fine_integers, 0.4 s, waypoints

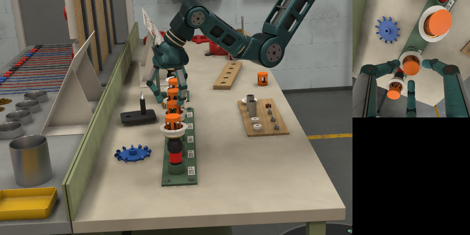R 523 233 187, 0 0 -100, -100 -7 0, 57, tips 0 -37 152, 31 18 153, -32 18 152. Base. Camera 346 1665 668, 11 -93 -35, -99 -9 -7
52331,23277,18665,-22937,21453,-49,5667,0,-3670,15235,3138,1812,15255,-3201,1848,15190,0,0,0

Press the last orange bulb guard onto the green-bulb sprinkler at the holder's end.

50343,18392,21355,-21543,22915,5,5719,0,-3668,15241,3105,1789,15218,-3236,1864,15198,-5,-1,3
